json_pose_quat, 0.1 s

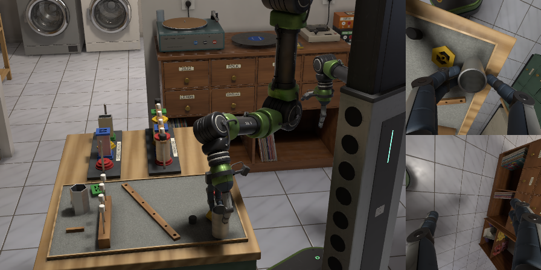R 384 -303 820, 50 -13 -86, 83 -22 51, 126, tips 0 -75 146, 12 74 147, -12 74 147. L -46 571 900, 0 0 -100, -95 31 0, 46, tips 0 31 145, 12 -32 147, -12 -32 147. Base. Camera -963 1337 1717, 71 -55 -44, -62 -79 -1
{"right": {"position": [0.384, -0.303, 0.820], "rotation": [0.212, 0.764, 0.587, 0.162], "gripper": 0.126, "thumb": [0.000, -0.075, 0.146], "index": [0.012, 0.074, 0.147], "middle": [-0.012, 0.074, 0.147]}, "left": {"position": [-0.046, 0.571, 0.900], "rotation": [0.001, -0.589, 0.808, -0.001], "gripper": 0.046, "thumb": [0.000, 0.031, 0.145], "index": [0.012, -0.032, 0.147], "middle": [-0.012, -0.032, 0.147]}, "base": [0.000, 0.000, 0.000]}

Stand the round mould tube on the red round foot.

{"left": {"position": [-0.046, 0.571, 0.901], "gripper": 0.028, "thumb": [0.000, 0.031, 0.146], "index": [0.012, -0.029, 0.147], "middle": [-0.012, -0.030, 0.147]}}
